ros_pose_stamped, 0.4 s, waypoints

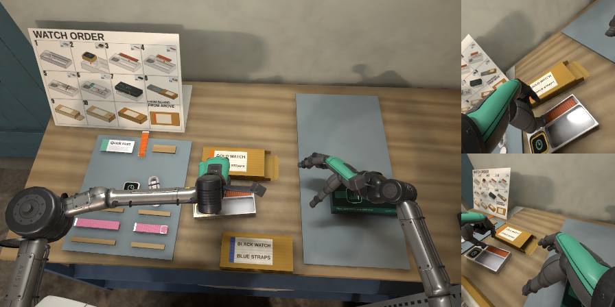R 532 -318 109, -14 62 -77, 98 20 -1, 95, tips 15 -8 124, 21 101 125, 4 102 125, -12 102 122, -28 99 105. L 536 -99 76, 1 -3 -100, -100 -6 -1, 17, tips 15 -24 124, 15 -70 125, 6 -43 74, -10 -41 65, -22 -40 58. Base. Camera 186 -154 907, 47 4 -88, 6 -100 -2
right_pose: {position: {x: 0.5323, y: -0.3181, z: 0.1089}, orientation: {x: -0.595, y: -0.729, z: -0.210, w: 0.265}}
right_gripper: {position: 0.0949}
right_thumb: {thumb_x: 0.0152, thumb_y: -0.0082, thumb_z: 0.1243}
right_index: {index_x: 0.0205, index_y: 0.1012, index_z: 0.1254}
right_middle: {middle_x: 0.0043, middle_y: 0.1021, middle_z: 0.1251}
right_ring: {ring_x: -0.0122, ring_y: 0.1020, ring_z: 0.1217}
right_little: {little_x: -0.0277, little_y: 0.0989, little_z: 0.1052}
left_pose: {position: {x: 0.5358, y: -0.0989, z: 0.0762}, orientation: {x: 0.727, y: -0.686, z: 0.015, w: 0.006}}
left_gripper: {position: 0.0175}
left_thumb: {thumb_x: 0.0150, thumb_y: -0.0239, thumb_z: 0.1241}
left_index: {index_x: 0.0150, index_y: -0.0697, index_z: 0.1253}
left_middle: {middle_x: 0.0063, middle_y: -0.0430, middle_z: 0.0735}
left_ring: {ring_x: -0.0100, ring_y: -0.0406, ring_z: 0.0654}
left_little: {little_x: -0.0218, little_y: -0.0395, little_z: 0.0584}
base: {forward: 0.0000, left: 0.0000, turn_left: 0.000}

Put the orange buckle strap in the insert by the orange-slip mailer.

right_pose: {position: {x: 0.5324, y: -0.3176, z: 0.1088}, orientation: {x: -0.596, y: -0.729, z: -0.210, w: 0.265}}
right_gripper: {position: 0.0943}
right_thumb: {thumb_x: 0.0152, thumb_y: -0.0077, thumb_z: 0.1239}
right_index: {index_x: 0.0206, index_y: 0.1011, index_z: 0.1254}
right_middle: {middle_x: 0.0043, middle_y: 0.1027, middle_z: 0.1251}
right_ring: {ring_x: -0.0122, ring_y: 0.1025, ring_z: 0.1216}
right_little: {little_x: -0.0282, little_y: 0.1010, little_z: 0.1040}
left_pose: {position: {x: 0.5640, y: -0.0297, z: 0.0804}, orientation: {x: 0.561, y: -0.828, z: 0.013, w: 0.007}}
left_gripper: {position: 0.0174}
left_thumb: {thumb_x: 0.0150, thumb_y: -0.0231, thumb_z: 0.1243}
left_index: {index_x: 0.0147, index_y: -0.0696, index_z: 0.1251}
left_middle: {middle_x: 0.0062, middle_y: -0.0430, middle_z: 0.0738}
left_ring: {ring_x: -0.0100, ring_y: -0.0407, ring_z: 0.0664}
left_little: {little_x: -0.0217, little_y: -0.0395, little_z: 0.0583}
base: {forward: -0.0001, left: 0.0000, turn_left: 0.000}
